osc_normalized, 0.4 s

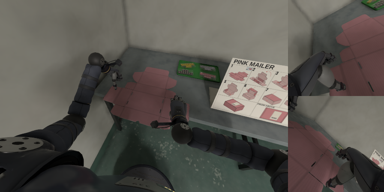R 480 -37 67, 46 0 -89, 88 14 46, 92, tips 15 -7 124, 21 100 125, 4 100 125, -12 101 122, -28 99 105. L 573 332 76, -18 -20 -96, -97 -13 21, 85, tips 16 3 124, 21 -97 125, 4 -97 125, -12 -98 121, -28 -96 106. Base. Head 16 51. Camera 123 21 585, 60 18 -78, 28 -96 0

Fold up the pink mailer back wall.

[-0.243, 0.113, 0.022, -0.024, -0.429, 0.127, -0.91, 0.000, 0.000, 0.000, 0.000, 0.000, 0.000, 0.000, 0.000, 0.000, 0.000, 0.000, 0.000, 0.000, 0.000, 0.000, 0.033, 0.016, 0.041, -0.143, 0.111, 0.146, -0.63, -0.005, -0.018, 0.002, 0.000, 0.027, 0.000, 0.000, 0.009, 0.000, 0.000, 0.012, 0.000, 0.003, 0.013, 0.003, 0.000, 0.000, 0.000, 0.000, 0.000]
